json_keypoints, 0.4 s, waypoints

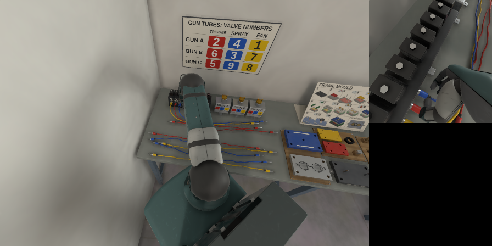R 649 -313 60, 65 23 -73, -58 -47 -67, 15, tips 17 26 106, 17 67 108, 6 44 67. Base. Head -37 55. Camera -2 129 953, 46 -34 -82, -60 -80 0
{"arm": {"points": [571.3, -341.3, 146.8, 659.0, -305.4, 71.1, 639.0, -321.5, 48.1], "thumb": [16.6, 26.1, 106.4], "index": [17.3, 67.0, 107.8], "middle": [6.2, 44.2, 67.1]}, "base": [0.0, 0.0, 0.000], "head": [-0.638, 0.961]}

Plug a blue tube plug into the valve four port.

{"arm": {"points": [523.0, -292.8, 171.5, 600.9, -239.0, 95.9, 591.4, -262.8, 76.2], "thumb": [16.9, 27.1, 106.3], "index": [16.8, 66.7, 107.1], "middle": [6.2, 43.3, 73.3]}}
